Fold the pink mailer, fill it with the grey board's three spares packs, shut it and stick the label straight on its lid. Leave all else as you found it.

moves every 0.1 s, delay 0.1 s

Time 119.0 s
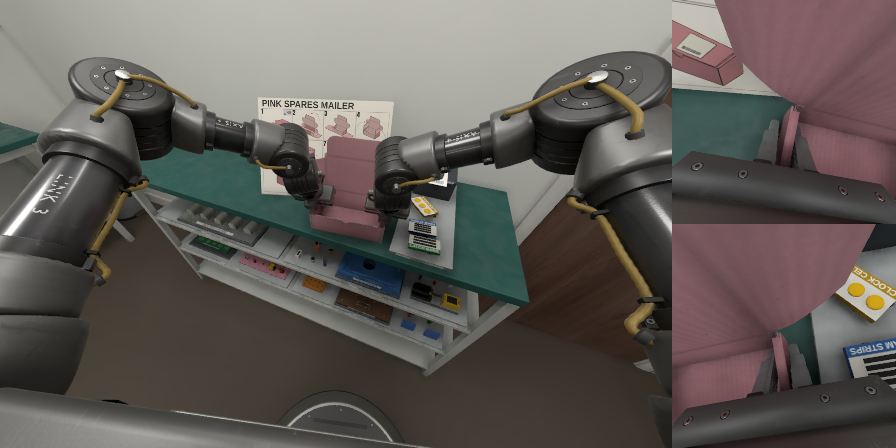C545 R534614378514581556597501474015e571522322 L486613390514582555597500475016e425526336 E506546

R501521503508501496500
hold
hold
hold
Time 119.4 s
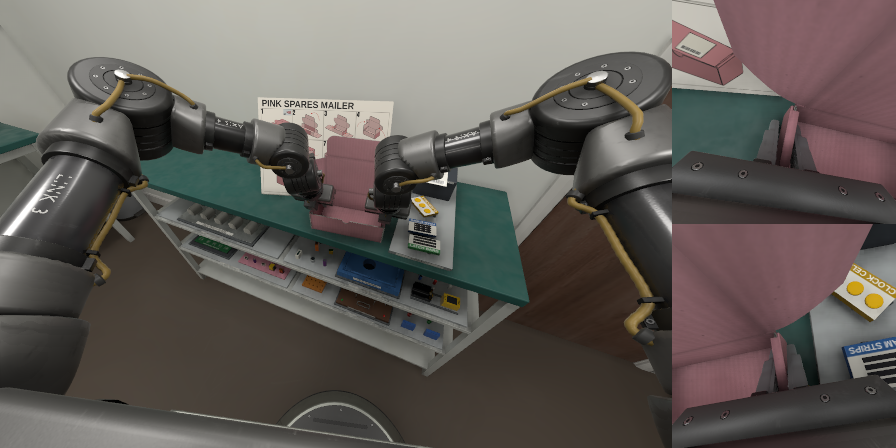C545 R535614378515582555596501473009e571522322 L486613390514582555597500475016e425526336 E506546

hold
R500519503509500496510
R499519503510500496507
hold
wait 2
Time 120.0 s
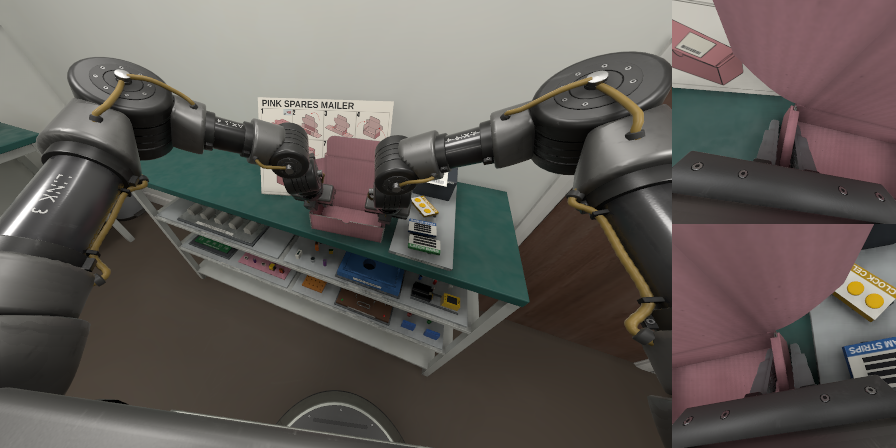C545 R534614378514582556596501474017e571522322 L486613390514582555597500475016e425526336 E506546

hold
hold
R501520503
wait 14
R501521504
R501521504510501495500
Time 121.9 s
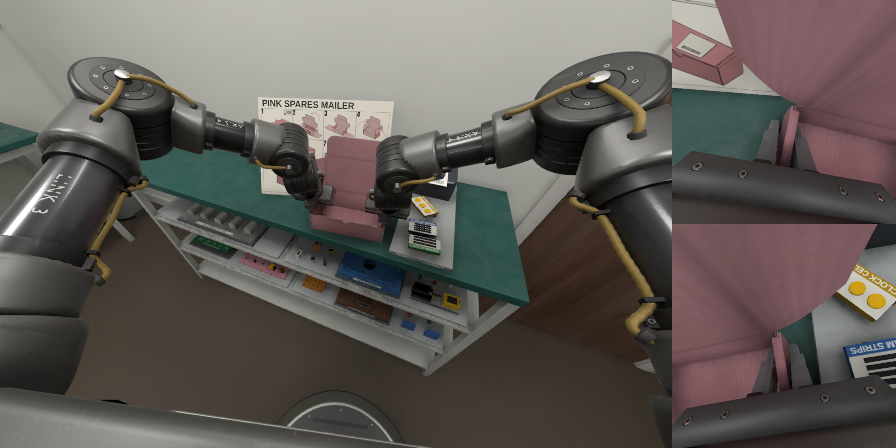C545 R534614378513582556597502474016e572522322 L486613390514582555597500475016e425526336 E506546

hold
hold
R502521504510502495500
hold
hold
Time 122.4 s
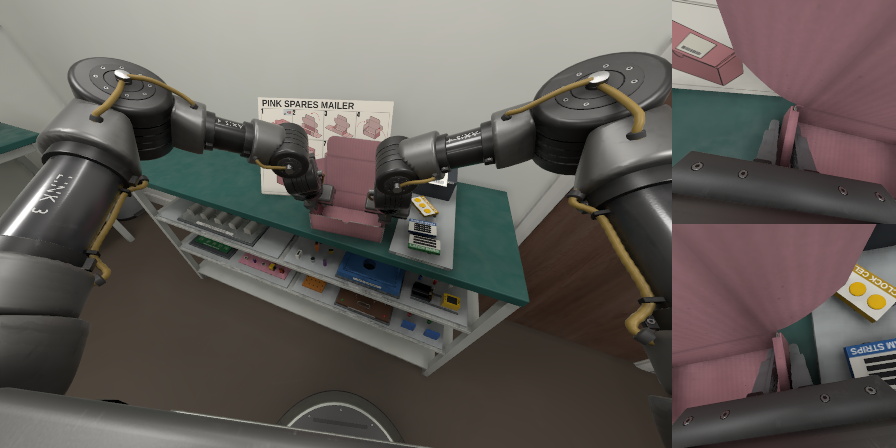C545 R534614378514581556597501475016e571522322 L486613390514582555597500475016e425526336 E506546

hold
hold
hold
R502522504511502495500
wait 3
